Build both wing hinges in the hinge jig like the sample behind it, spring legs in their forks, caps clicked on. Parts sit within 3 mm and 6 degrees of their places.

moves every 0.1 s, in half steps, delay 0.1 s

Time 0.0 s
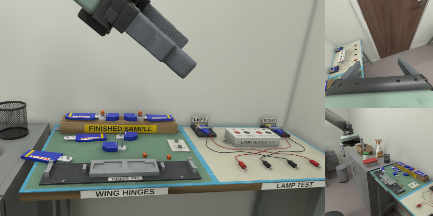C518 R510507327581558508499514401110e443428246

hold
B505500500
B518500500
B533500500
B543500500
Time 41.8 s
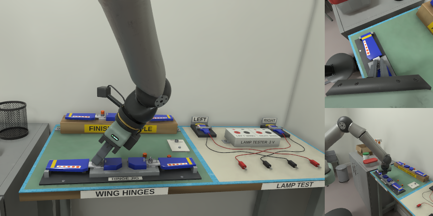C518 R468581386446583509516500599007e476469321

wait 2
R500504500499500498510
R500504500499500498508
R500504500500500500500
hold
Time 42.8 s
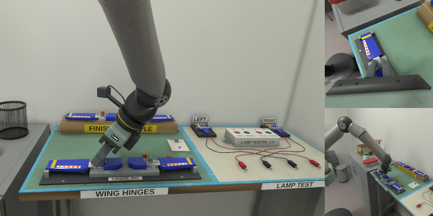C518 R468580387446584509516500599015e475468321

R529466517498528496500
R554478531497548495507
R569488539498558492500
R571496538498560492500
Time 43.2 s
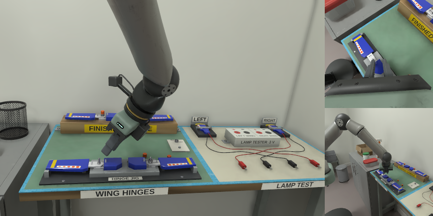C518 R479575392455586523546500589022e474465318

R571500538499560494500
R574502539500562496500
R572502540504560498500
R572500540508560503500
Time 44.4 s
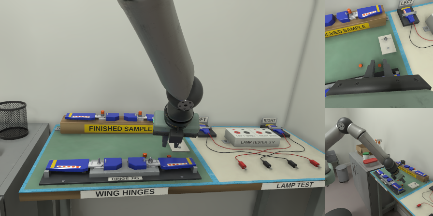C518 R515579411496581558600501506022e479471321

R498500501
hold
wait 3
R500518500502500499500
R500534500
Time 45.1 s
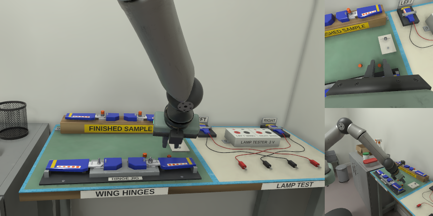C518 R514579411496581559600500506022e480472321

R500534500
R500524500
R500514500
hold
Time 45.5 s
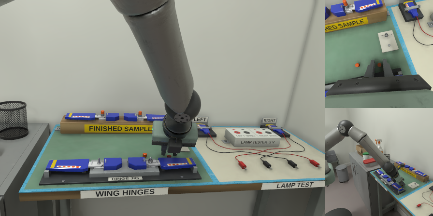C518 R514586411497581559600500506022e482475321

hold
R500500500500500500478
hold
hold
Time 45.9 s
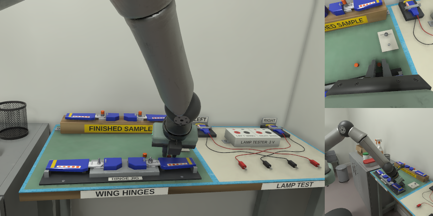C518 R514586411497581559600500506011e482475321

hold
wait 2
R500478500
R496456496
R479444472
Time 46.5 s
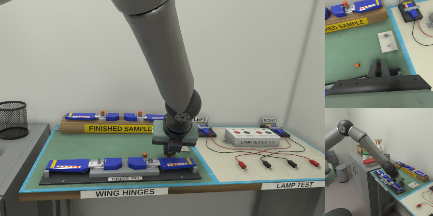C518 R514581411497580559600500506011e480472320

R463450449500498500500
R454468436
R451494435500498500500
R461504450
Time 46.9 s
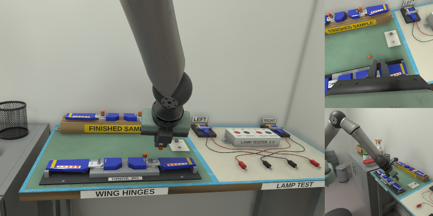C518 R506574400497580560600499506011e479462312

R476504470
R488502486498498501500
hold
R500500500
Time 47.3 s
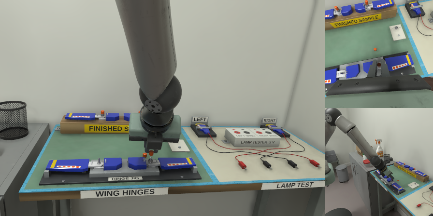C518 R501574394496581559600499507011e481458306

hold
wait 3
R500508500
R500514500
R500516500e524512495
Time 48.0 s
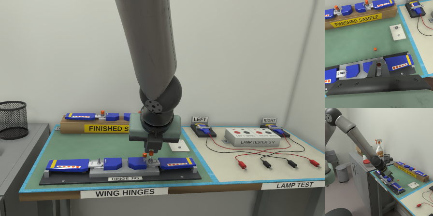C518 R501576394496581559600500507011e482459307

R500514500e524512495
R502512499e515510499
R500510500e509508500
R500512500e510508502
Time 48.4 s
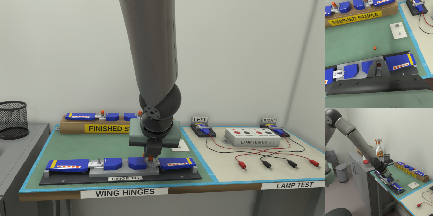C518 R501578394496580559600499508011e485460306

R500516500e510510502
Re506510504
hold
hold
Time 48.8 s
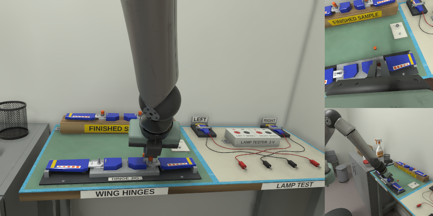C518 R501578394496580560600499508011e486461305

R500510500
R500504500
R500500500
R500498500500500500500
hold
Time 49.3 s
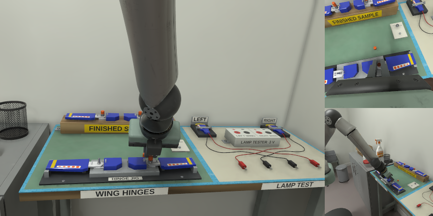C518 R501578394496580559600500508011e485460306

R500498500
hold
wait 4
R500502500
R500504500
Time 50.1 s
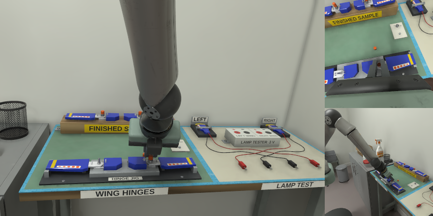C518 R501578394496580559600500508011e485460306

hold
hold
R500500500500500500510
R500500500500500500508
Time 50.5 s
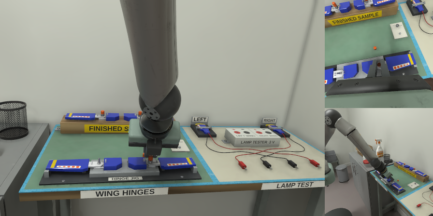C518 R501578394496580560600500508011e486460305

hold
hold
hold
hold
R503484505500504500500
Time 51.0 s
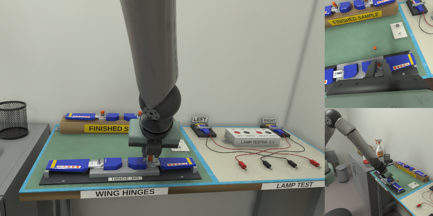C518 R501578394496580560600500508019e486460305

R506470512500512500500
R516478532500530500500
R527496554500548500503
R531508565502558499500e489528539
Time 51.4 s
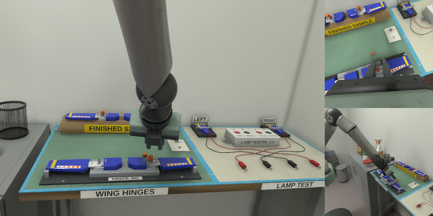C518 R504574399505580559600500491020e481458307

R533508566502562499500e485534546
R539506563502564499500e478542554
R531506565502564499500e479550556
R532506564502564499500e481560556
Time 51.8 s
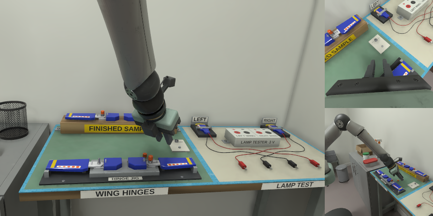C518 R512576415535579550582500442022e476469321

R532508562501562497500e481572559
R531508561501562497500e478588563
R530508559503562496500e476604564
R525508550501554497500
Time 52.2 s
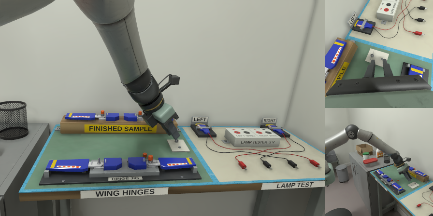C518 R519577427553579532551500414022e473482331

R519508542501544497500
R515506530501532497500
R507504519501522497500
R505502509502512499500
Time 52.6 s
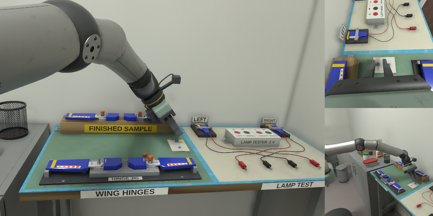C518 R522579435561578514522500402022e467510342

hold
hold
R502500499
hold
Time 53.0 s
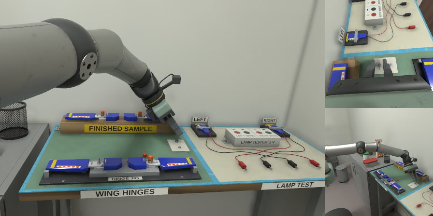C518 R522579436561578513520501402022e466512343

hold
hold
R500516500498500501500
R503530501
R503532501
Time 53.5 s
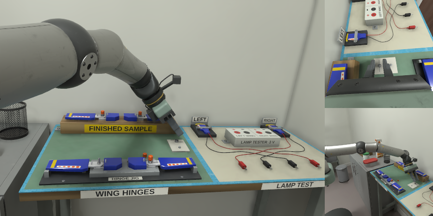C518 R523581436561578512520500402022e466516343

R500522500
R498512501
hold
hold
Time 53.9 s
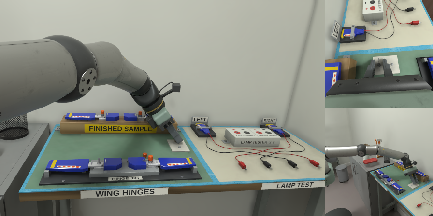C518 R523585436561578512520500402022e466518343

R500500500500500500478
hold
hold
hold
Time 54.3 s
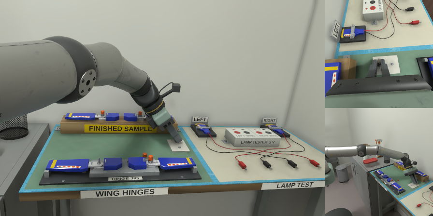C518 R523585436561578512520500402011e466518343

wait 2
R500480500
R498460496501504502500
R486450485508518512500
R473454473517534520500
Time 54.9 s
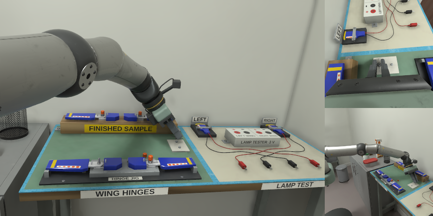C518 R522580435560579512517501401011e467511342

R467470465522544527500
R460492462524550530500
R460504464523552531500
R461504464520554530500
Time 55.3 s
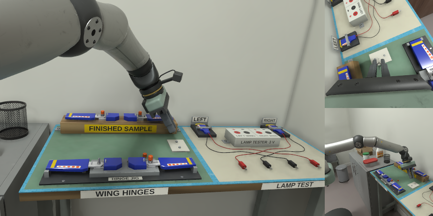C518 R514575428547588508481519404011e470496338

R464504464514554529500
R465502466513556529500
R465502471512556528500
R467504470512556528500e524480481
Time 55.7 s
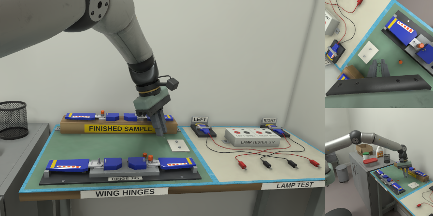C518 R506575420529596503439521423011e473489334

R467504470507556528500
R469502469505558527500
R465500471499558525500
R468500472497558524500
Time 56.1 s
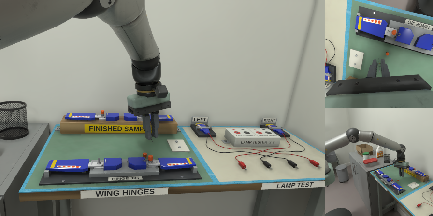C518 R499576414510599500409509459011e477485330

R469502473494558523500
R468500472494558523500
R468500472492558524500
R469500471489558523500
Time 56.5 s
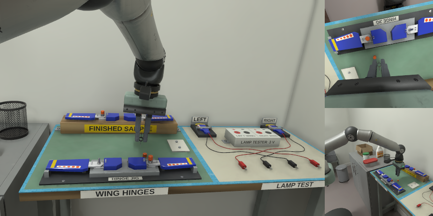C518 R492576408491600496400491502011e479483328

R467502470484556522500
R466500468481556521500
R466500468479556520500
R467498470477556521500
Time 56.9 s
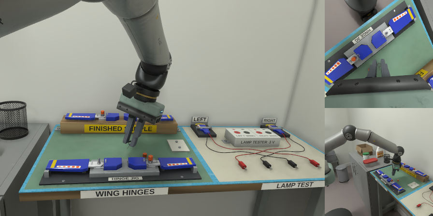C518 R485576402475596492411480541011e481482326

R466498468475554522500e518496487
R465498466474554520500e517492485
R461500464469552518500e510492488
R460498464466548517500
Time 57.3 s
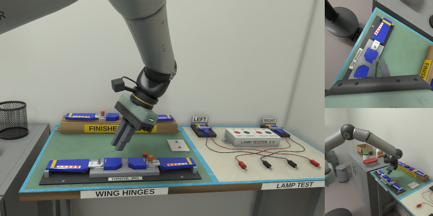C518 R478576394456589490440479577011e484480323

R466498468468544516500
R471498470473538514500
R478498480480528510500
R487498488489516505500
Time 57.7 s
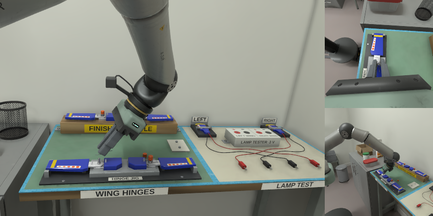C518 R469575387441580487474496596011e485478321

R495500494495506503500
hold
hold
hold
